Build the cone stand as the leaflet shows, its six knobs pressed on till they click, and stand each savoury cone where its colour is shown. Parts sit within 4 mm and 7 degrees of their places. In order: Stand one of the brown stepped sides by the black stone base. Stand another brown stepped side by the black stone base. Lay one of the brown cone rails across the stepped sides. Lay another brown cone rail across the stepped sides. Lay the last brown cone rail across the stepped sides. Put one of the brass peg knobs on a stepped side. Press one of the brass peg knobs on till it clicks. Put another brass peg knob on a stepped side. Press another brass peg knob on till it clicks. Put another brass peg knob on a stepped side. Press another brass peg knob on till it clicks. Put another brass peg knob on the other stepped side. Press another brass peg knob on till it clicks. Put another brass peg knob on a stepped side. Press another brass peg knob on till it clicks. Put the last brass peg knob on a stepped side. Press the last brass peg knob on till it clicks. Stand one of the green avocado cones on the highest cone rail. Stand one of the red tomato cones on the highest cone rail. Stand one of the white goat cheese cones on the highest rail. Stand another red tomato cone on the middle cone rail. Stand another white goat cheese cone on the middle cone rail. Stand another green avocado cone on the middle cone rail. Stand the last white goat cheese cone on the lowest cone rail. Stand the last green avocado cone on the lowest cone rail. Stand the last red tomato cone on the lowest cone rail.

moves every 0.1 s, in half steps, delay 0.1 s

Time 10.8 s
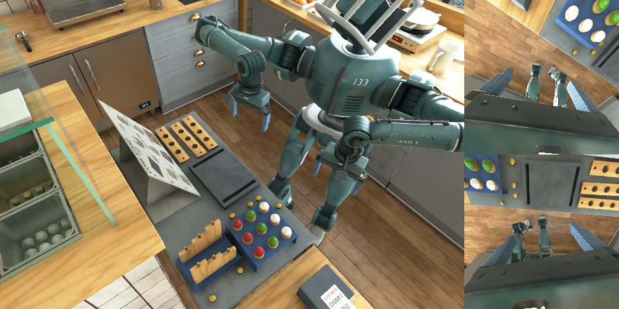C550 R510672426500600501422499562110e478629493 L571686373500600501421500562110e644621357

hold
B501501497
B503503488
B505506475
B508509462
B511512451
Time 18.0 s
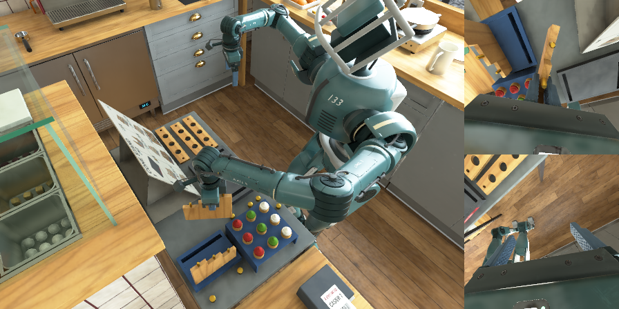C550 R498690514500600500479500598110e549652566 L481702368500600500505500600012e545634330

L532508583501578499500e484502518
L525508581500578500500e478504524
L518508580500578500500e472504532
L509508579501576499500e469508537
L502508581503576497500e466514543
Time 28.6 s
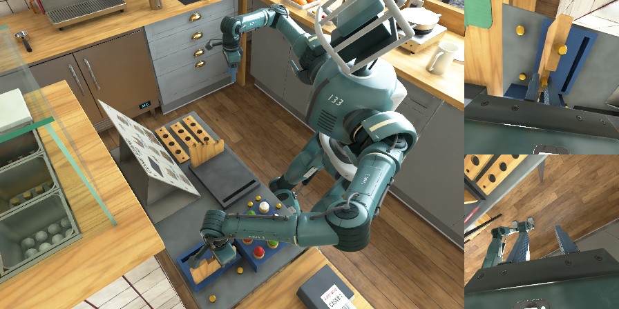C550 R498690514500600500479500598054e549652566 L484722333500600500444500583012e554644319

R464536471499532501500 L500442500
R453552459499544499500 L500418500e514462500
R445562453499550499500 L500404503e514456503
R440564449500554500500 L501404507500500500500e513460505
R440564449500554500500e435490457 L508420523e510466504
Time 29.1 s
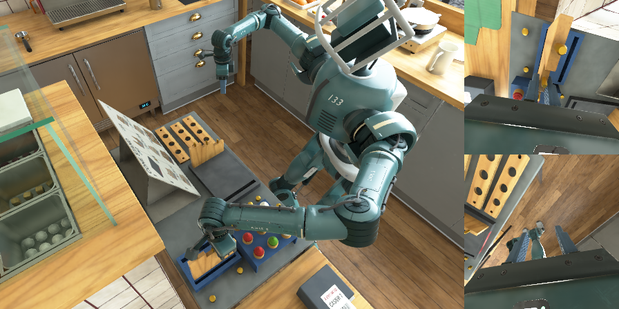C550 R488701505501600500511500599054e538650561 L484705333500600500444500583012e557637319

R440562449499554501500e436494453 L516444551500500503500e513472502
R440562452499554501500 L522474576501498504500e511480500
R442564450499554501500 L528502587501498504500e506490500
R442564450499554501500 L529518594503500503500e498492504
R443560452499552501500 L532522597503500503500e491492508
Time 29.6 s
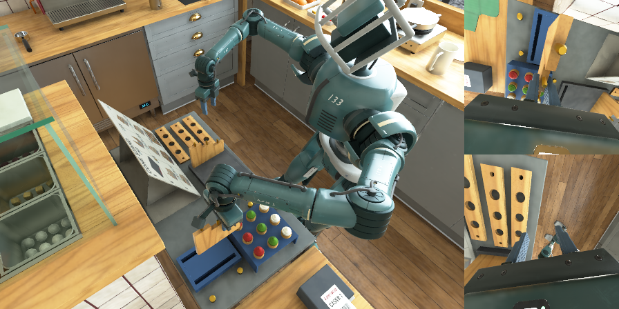C550 R472718492501600500558499582054e520650547 L489693348498600501443498582012e560631319

R453550459499544501500 L531520600501498504500e487492512
R467536471499532501500 L531520600503498506500e481492518
R479522484500518500500 L533520601e475488523
R490508493500508500500 L533522601503500503500e468488530
L531522600501498504500e462490536
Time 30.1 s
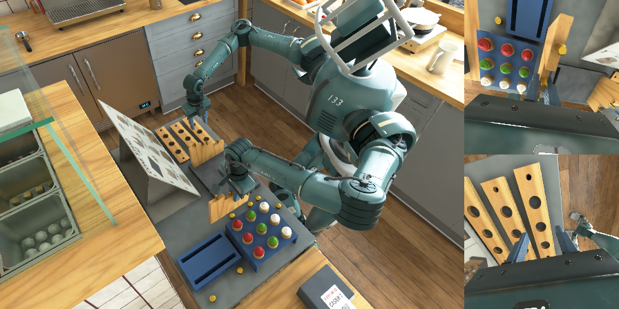C550 R461730483501600500582499557054e510654535 L498699374494600502443495582012e555628323

L530520598503498506500e459492541
L527524590e461492543
L524532574503500503500e462498541
L517536550
L508540526
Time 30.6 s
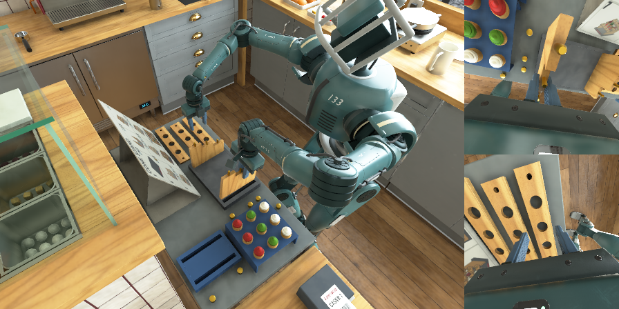C550 R460730483500600500583500556054e509654535 L506707399491599503442492581012e545626335

L504532510
L501516501
L500502500
hold
hold
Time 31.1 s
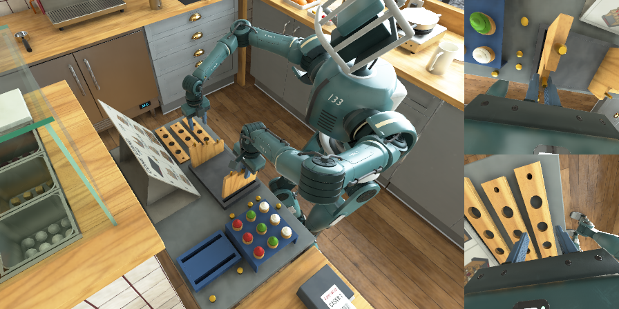C550 R460730483500600500583500556054e509654535 L507713403490599504442491581012e541629337

hold
L499508499
L499518499501500499500
L499520499
L500516500
L503510500
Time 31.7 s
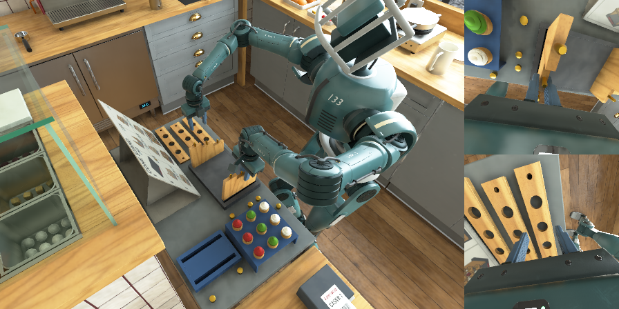C550 R460730483500600500583500556054e509654535 L507716402491600505442491581012e540631337

L507504499
L509502497
L506502497499500499500
L501502499500500494500
L497506500499500490500
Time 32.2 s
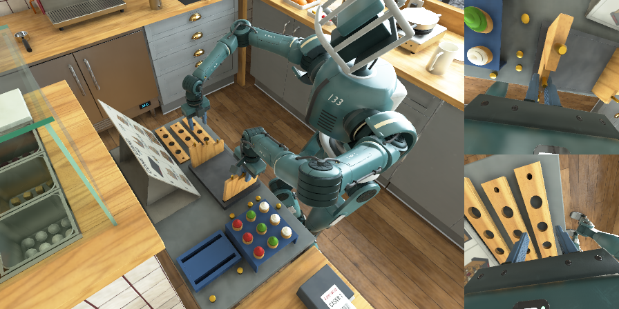C550 R460730483500600500583500556054e509654535 L508718402491600505442491581012e540631337

L494510503496500487500
L491514505492500486500
L494520506492500491500
L497520503
L499510501
